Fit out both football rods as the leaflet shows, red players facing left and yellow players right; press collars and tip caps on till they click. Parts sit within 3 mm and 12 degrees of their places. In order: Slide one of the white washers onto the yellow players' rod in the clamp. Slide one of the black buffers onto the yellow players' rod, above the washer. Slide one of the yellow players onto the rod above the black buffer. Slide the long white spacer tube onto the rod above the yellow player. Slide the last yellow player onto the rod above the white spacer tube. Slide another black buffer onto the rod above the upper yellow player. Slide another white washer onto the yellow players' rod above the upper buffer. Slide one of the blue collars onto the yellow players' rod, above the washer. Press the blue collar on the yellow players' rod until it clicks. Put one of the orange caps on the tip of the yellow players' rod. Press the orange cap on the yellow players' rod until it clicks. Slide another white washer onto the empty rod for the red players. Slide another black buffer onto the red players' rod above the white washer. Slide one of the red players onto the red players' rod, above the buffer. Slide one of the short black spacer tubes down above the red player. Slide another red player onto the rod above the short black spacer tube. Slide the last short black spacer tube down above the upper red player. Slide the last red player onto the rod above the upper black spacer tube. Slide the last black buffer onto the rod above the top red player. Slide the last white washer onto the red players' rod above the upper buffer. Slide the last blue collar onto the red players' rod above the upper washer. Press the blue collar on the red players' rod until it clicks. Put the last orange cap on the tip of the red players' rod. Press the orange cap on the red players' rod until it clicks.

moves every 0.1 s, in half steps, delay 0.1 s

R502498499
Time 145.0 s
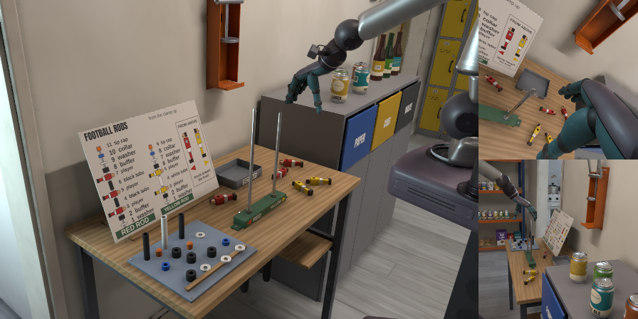C525 R551587538500600500438500579096t515488623i521606624m504606625r487607622l472604602e635487481

Rm500498500
Ri498500500m500481499r500489501l500498501
Ri496500500m500456485r500458494l502476507
Ri495500500m502445462r502437467l506446496
Rm502460457r503450448l507440468
Ri498500500m502483470l505463455
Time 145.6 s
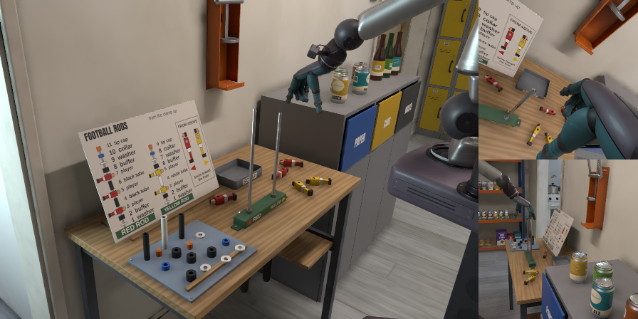C525 R551587538500600500438500579076t515488623i517605624m505552598r489549602l476561605e635487481

R502500501l501490465
Rm500499494l500500486
Rm500500495r500501495l500501494
R502494499
R502480499e502482499
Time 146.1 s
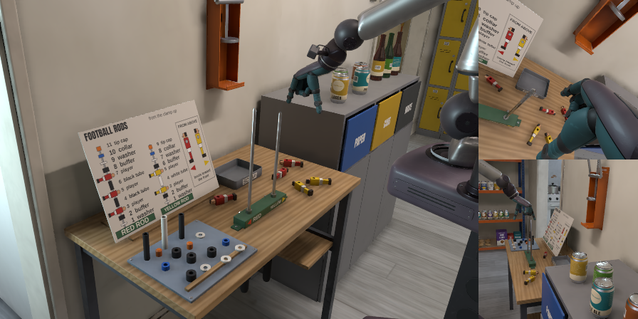C525 R551587538500600500438500579072t515488623i515605624m506543575r490540568l478539561e634487481

R502460499e502464499
R502444501e502450499
R502440499e503446497
R504442499e502446499
R504456499e496446501
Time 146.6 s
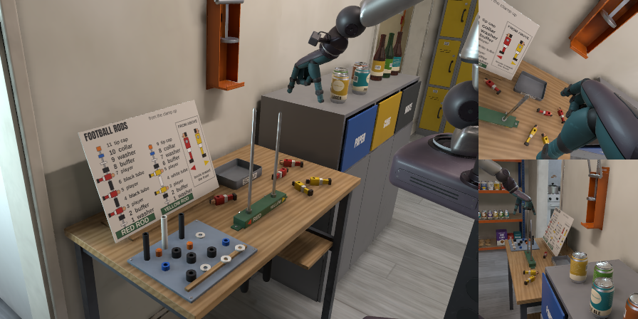C525 R551578538500600500438500579072t515488623i515606624m506543574r490540566l479539560e635480481

R504474501
hold
R502496499
hold
hold
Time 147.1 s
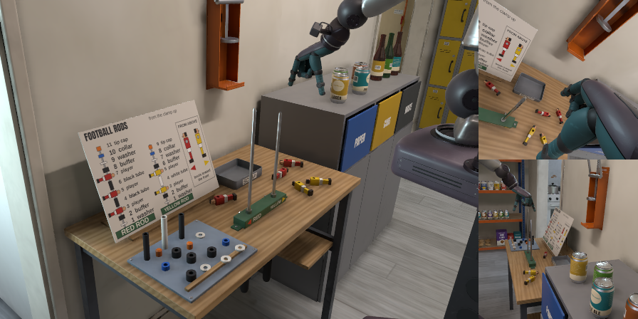C525 R551574538500600500438500579072t515488623i515606624m506543574r490540566l479539560e634474481

hold
hold
B501505500
B502517500
B504533500
B505546500
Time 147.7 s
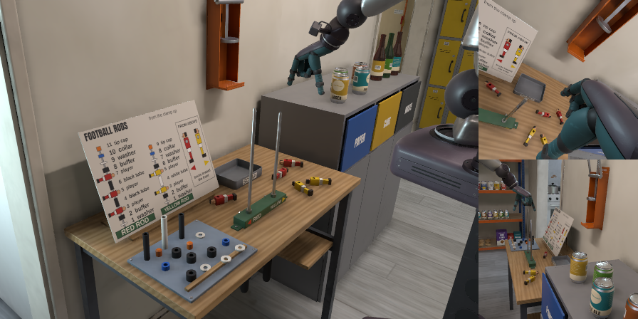C525 R549573537500600500438500579072t515488623i515606624m506543574r490540566l479539560e632474479

B506552500
B506551500
B505542499
B503529499
B501513500
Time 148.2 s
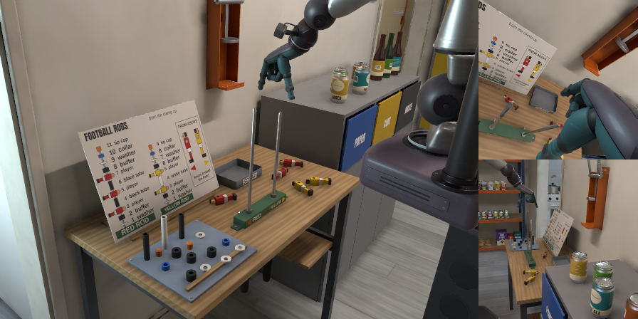C525 R526574523501600500438500579072t515488623i515606624m506543574r490540566l479539560e610474466

hold
hold
hold
hold
hold
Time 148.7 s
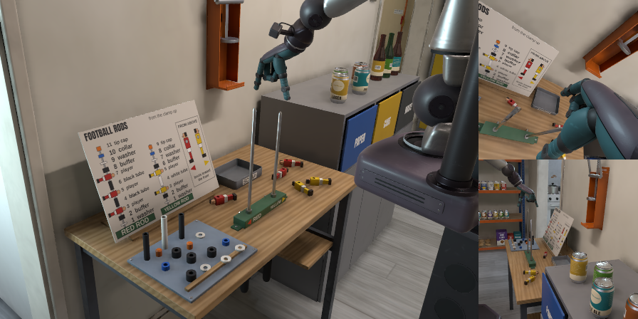C525 R525573522500600500438500579072t515488623i515606624m506543574r490540566l479539560e608474464

hold
hold
R491490490497494503500t500504501i500496501
R475482478494488508500t500512501i500489501
R451472458489480512500t500512501i500487501
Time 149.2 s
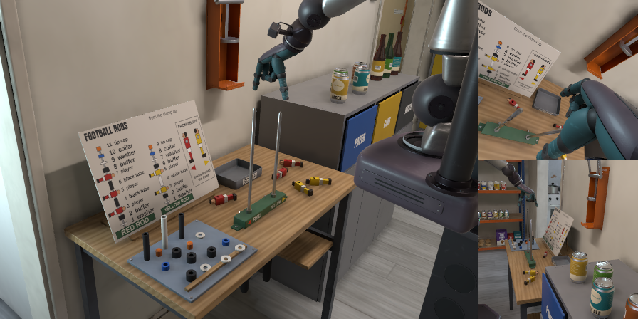C525 R523573521499600499437500578068t515490624i515602625m506543574r490540566l479539560e608474464

R433470442486472516500t500511499i500487495
R419484428480466518500t500510493i500487487
R415502420478462519500t500512486i501488483
R421534419478462519500t501511484i501490488
R429562420480464516500t501511489i501490495
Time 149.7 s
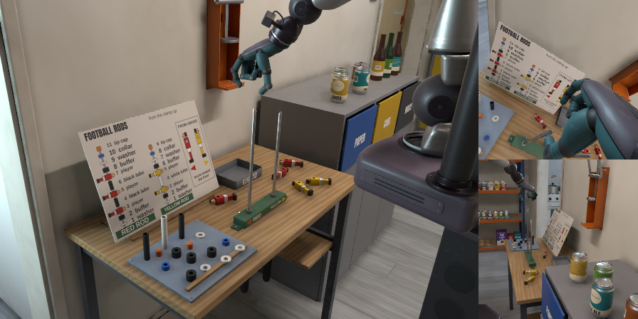C525 R508570507490599486422501562034t516512614i516579610m506543574r490540566l479539560e605474466

R444592427483468513500t501511495i500494499
R455612432484472511500t500508497i501495498m500500499r500500499l500500499
R468626440488476508500t500503499i500497500m500501500r500500499l501500500
R476632446489480505500r500501500
R482632451489484505500t500500501i500499501m500500501r500500501
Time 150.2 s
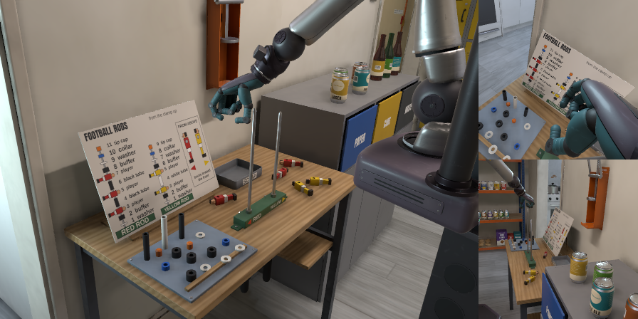C525 R496591492487596473410500544018t517523606i517569607m506544574r490540566l479539559e591478482

R483634455489486505500t500502500i500496499r499500500
R482634459490488507500t501512496i502487495m500500497r500500497l500500498
R480634466491492507500t501504499i501497499m500500499r500500499l500500499
R477636477491496507500t500498501i499504502m500500501r500500501l500500501
R474636491491500505500m500500502
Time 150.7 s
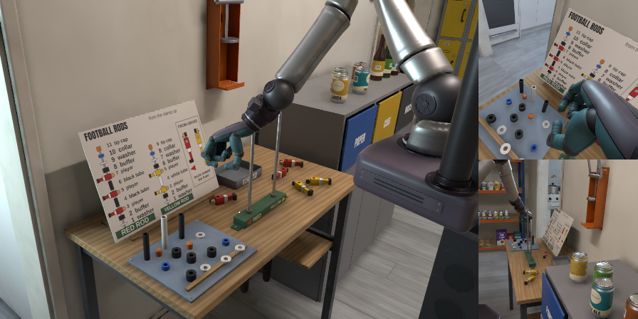C525 R492619484488593466406500535008t517530605i518562606m506544573r490540565l479539558e577501517

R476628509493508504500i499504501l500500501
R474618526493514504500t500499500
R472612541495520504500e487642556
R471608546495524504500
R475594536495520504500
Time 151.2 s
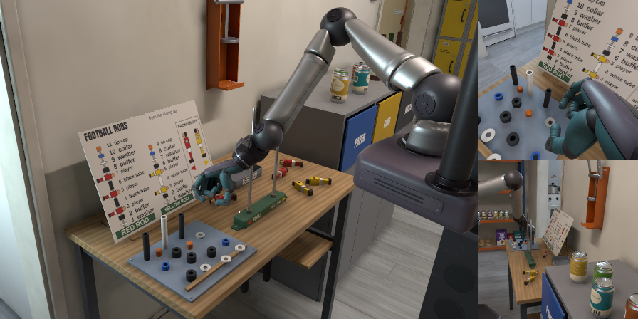C525 R485644488483591462409500542016t517525606i517568608m506544574r490540566l479539560e569532535

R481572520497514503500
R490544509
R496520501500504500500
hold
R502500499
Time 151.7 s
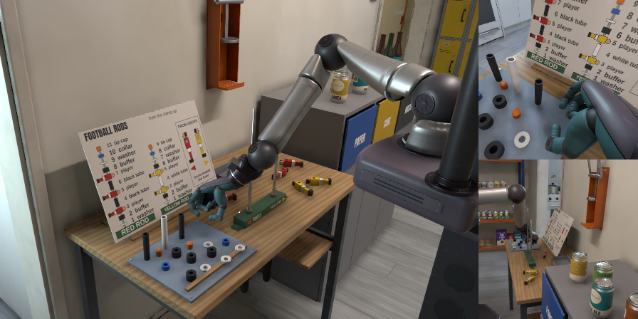C525 R482656491479590462413500549016t517525606i517568608m506544574r490540566l479539560e568550539

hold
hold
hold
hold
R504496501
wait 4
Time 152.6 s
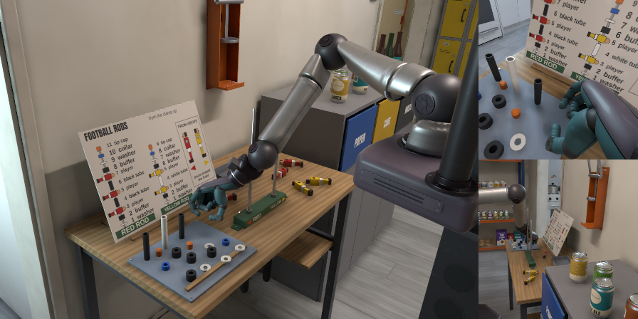C525 R482656492479590462413500549016t517525606i517568608m506544574r490540566l479539560e568549539

R507498490502500499500
R512498478504500499500
R514496469506496498500
R513494465504490499500
R514494461502482499500
R516496456498476501500
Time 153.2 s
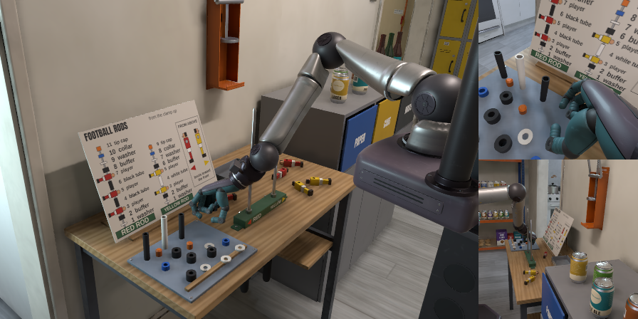C525 R483656488480591464412500548016t517525606i517568608m506544574r490540566l479539560e566548538

R521500458496476501500
R524502466494480502500
R521502477
hold
hold
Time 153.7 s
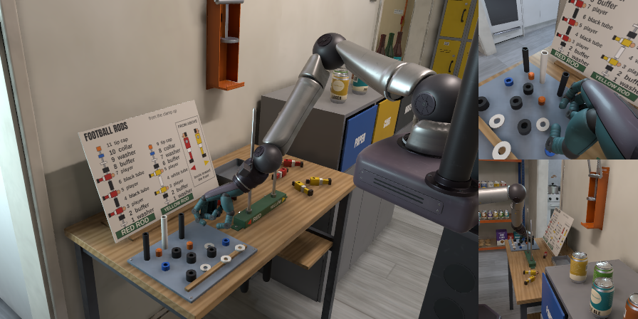C525 R487656480485590459406500535016t517525606i517568608m506544574r490540566l479539560e566549538

hold
hold
R499510496
R497524490
R495542483
R493552477
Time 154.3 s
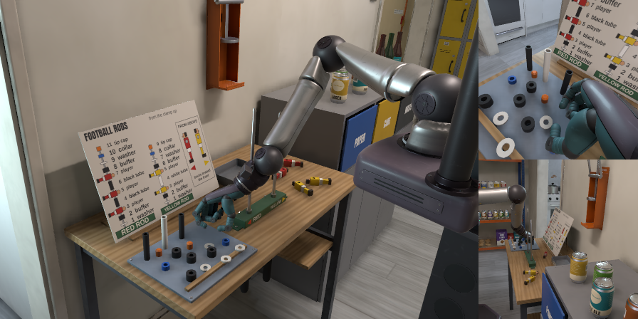C525 R487658479485590459406500534016t517525606i517568608m506544574r490540566l479539560e566551538

R493552477e484564494
R496544480
R499526488
hold
hold
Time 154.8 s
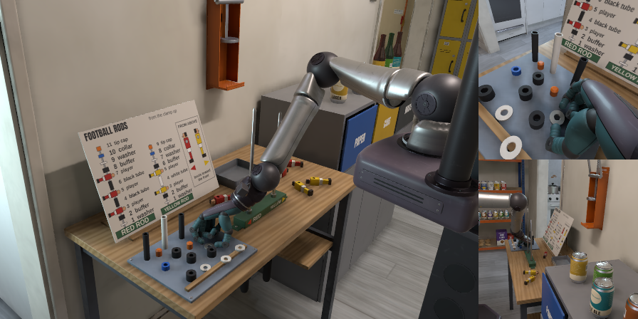C525 R486667475485590458406501534016t517525606i517568608m506544574r490540566l479539560e563562537

hold
Rt501505500i501495500
hold
hold
R502500499t499500500i499500500
Ri500498499m500500499r500500499l500500499
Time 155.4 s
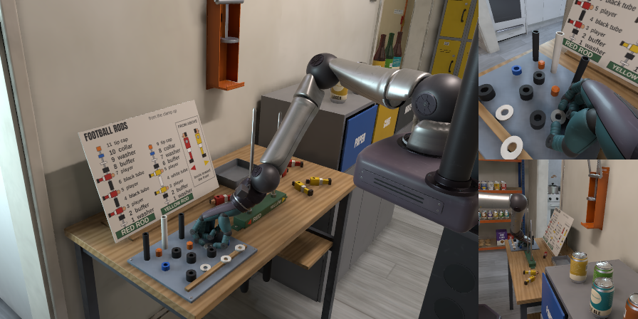C525 R486668474485590459406500534011t518529606i518565608m506544574r490540566l479539560e563562537

Rt500501499i501496499m500500497r500500497l500500497
R502498499i501496499l501500497
R506484500501502502500t500503499i500496499m500500497r500500497
R515464502502508501500i500495499m500500497r500500497l501501498
R538438510502522499500t499502499i500497499m500500497l500500498
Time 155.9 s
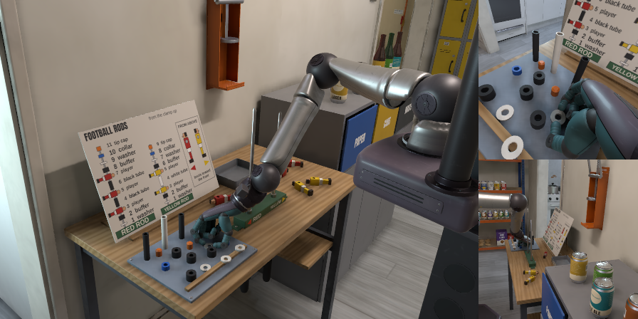C525 R486667474485590459406500535011t518529606i518564608m506544570r490540563l479539557e563562537

R563422517504538499500m500500497r500501498l500500498
R588418525505552496500l500501499
R606418528507562496500e540456518
R611420533507568494500
R609418538505572495500t500502499i501496498r500501499
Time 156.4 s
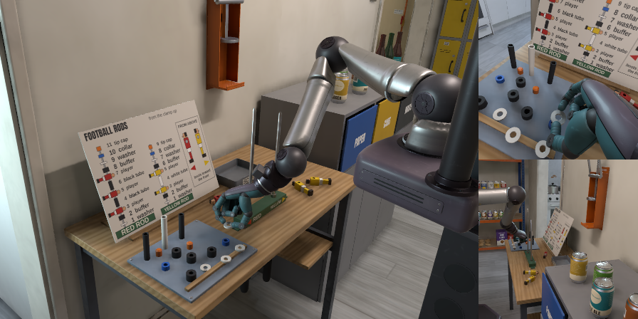C525 R500651479475591468421500562010t517529606i517564608m506544567r490541561l479541554e569551540

R600412544505572495500l500500499
R589404549505574495500t500503499i501495498m500500499r500501498e529458506
R572394554503572497500t500503498m500501498l500500499e535448507
R559390560501570498500r500501498l500500499e543442504
R548386565501566498500e552434502
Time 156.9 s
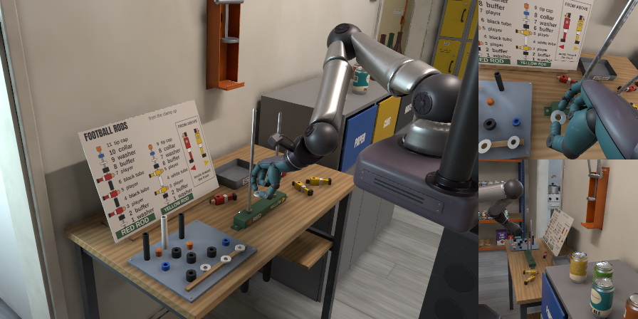C525 R518632489465593486462500593011t518529607i518564608m506544566r490542559l478541553e576543542

R541388571500562500500e567430502
R539390578500560500500e580432502
R540394582501556502500e590436501
R544400587501554504500e599444499
R545406591502552506500e605450497
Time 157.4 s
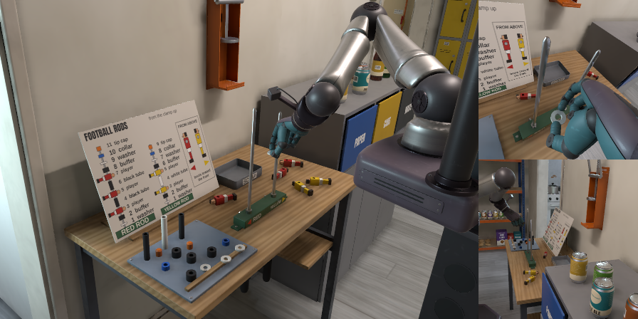C525 R527610505462593502505500600011t518529607i518564608m506545565r490543558l478541553e591529542

R548412596502550506500e610456491
R547416599502548506500e609460489
R545424597502544506500i501496498e600468486
R537434591502540508500t500501499m500500501r500499501e583476485
R523454574504532505500i500497499l501500501e554486491
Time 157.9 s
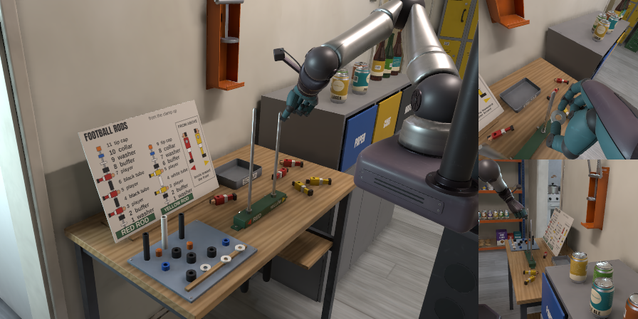C525 R536592525461591516538500592011t518529607i518564608m506545565r490543558l478541553e613520540

R512472555503522503500m500499502r500499502
R503486532l501500501
R500494515
hold
hold
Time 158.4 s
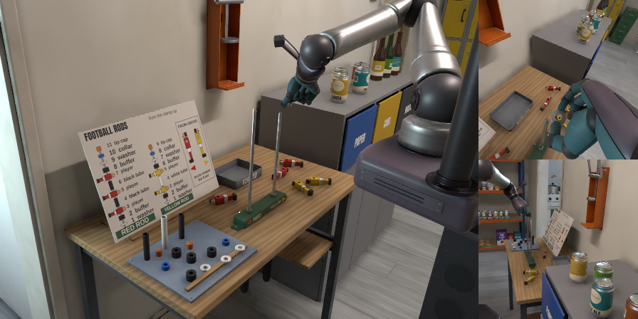C525 R538587535462590521549500587010t518529607i517564608m506544567r490541560l479541554e620518539

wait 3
R501500498
hold
hold
R494502502
R487506504
R479510508
R479514508
R485518506
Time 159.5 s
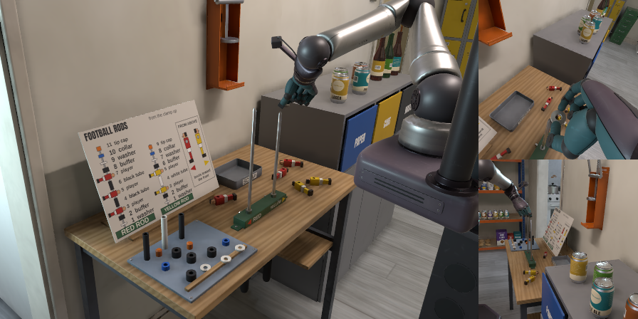C525 R536589536462590522549500587010t518529607i517564608m506544567r490541560l479541554e618519539

R492520502
R496524501
R500526500
R502532499
R502538499
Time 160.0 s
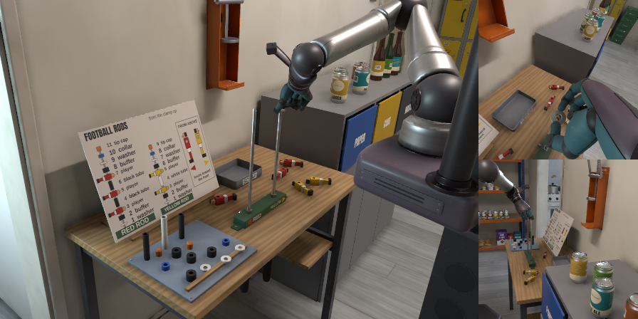C525 R534593537462590522549500587010t518529607i517564608m506544567r490541560l479541554e614521541

R502548499e481528514
R501562498e476538517
R501586498e467552522
R501608498e459562524
R502626499e453576526
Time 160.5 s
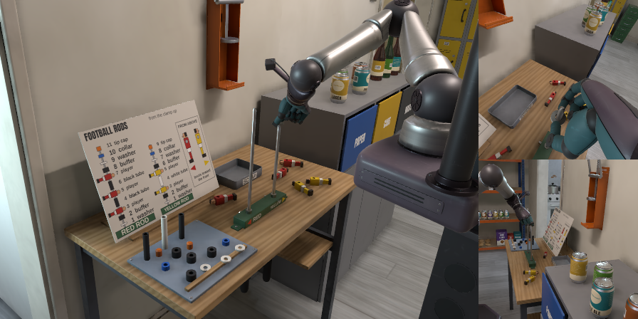C525 R534604537462590522549500587010t518529606i517564608m506544567r490541560l479541554e610527544

R502634499e450586523
R501638498e449592519
R503640497t499502499i501496498e452592516
R503640497e455596511
R503638497t499503499i501494498m500500499r499501499e460596507
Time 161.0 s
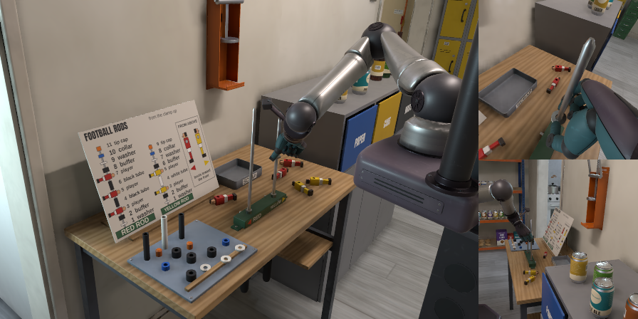C525 R534632537462590522549500587010t518529607i518564608m506544567r490541560l479541554e601544548

R503626497m500501498l500500499e465592502
R503608497t500504498r500501498
R501580498l500500499
R501554498m500500499
R501528498
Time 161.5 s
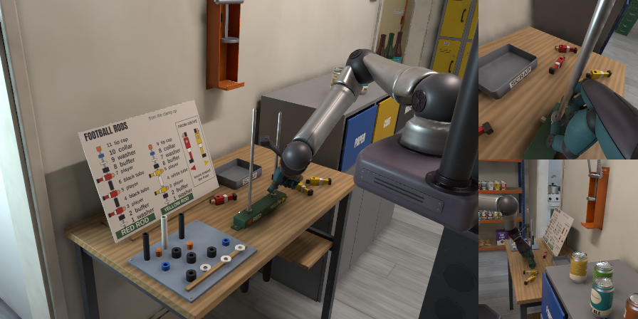C525 R534657537462590522549500587011t517529607i518564609m506545565r490542558l478541553e594561549

hold
hold
hold
R502498499500500500500
hold
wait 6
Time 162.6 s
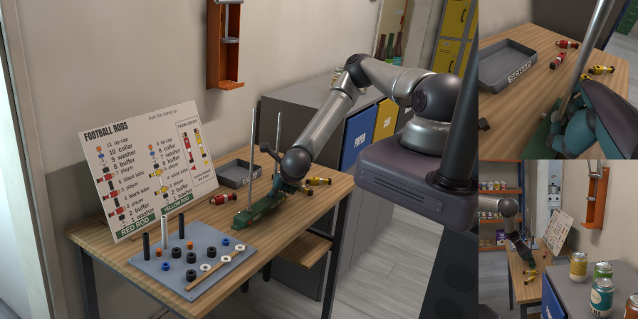C525 R534660537462590522549500587011t518529607i518564608m506544565r490542558l478541553e592564549

Rt500503499i501496498
Rt500501500i500499500
Rt500499500i500501500
Rt500496501i500504500
Rt499495500i499505500
Rt499498500m500499503r500500502l500500502
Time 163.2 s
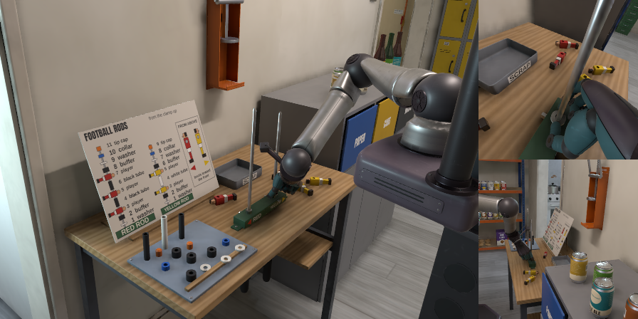C525 R534660537462590522549500587013t518527607i518565609m506544565r490542558l478541553e593564549

Rt500500499i500501499m500500506l501498503
Ri500500499m500499507r500497504l501498503
R502498499m500500506r500498504l501498503
R507490496r499500503l500500502
R512480492m500500502r500501503l500500502
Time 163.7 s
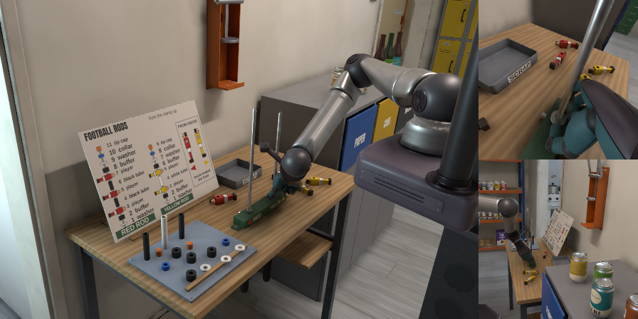C525 R534660537462590522549500587016t517525606i517569608m506543572r490540562l479539556e593564549

R523466487r500500502
R530458483r500500502l500500502
R532458482r500499501
R527466486
R516480491r500500501
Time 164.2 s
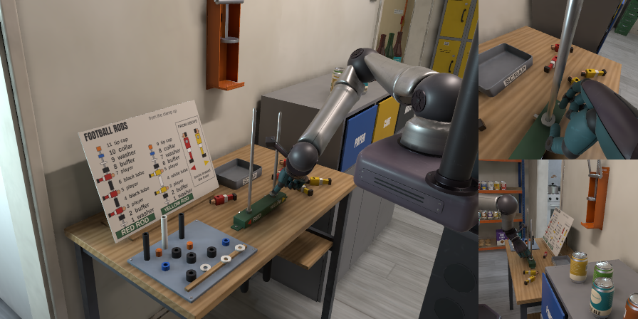C525 R538654534462590522549500587016t517525606i517569608m506543574r490541565l479539559e595559549

hold
hold
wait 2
Rt500497505i499504507
Rt500487514i497516515
Rt501474517i498529515
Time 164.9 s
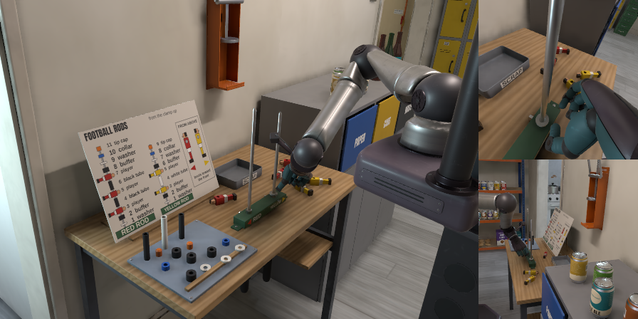C525 R540652533462590522549500587017t517525608i517570610m506543574r490540566l479539560e597557550

Rt499470511i500527508
Rt499476503
Rt498488499i501508499
Rt498495499
hold
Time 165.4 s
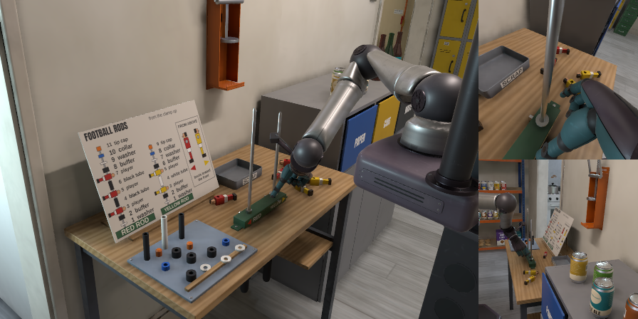C525 R540652533462590522549500587069t517489624i515604624m506543574r490540566l479539560e597557550

hold
R498494484497498497500t500511501i500489501
R492488465496494493500t500517502i500488502
R484480436492486486500t500515501i500487501e462500492
R475474412490480480500t500512500i500487500
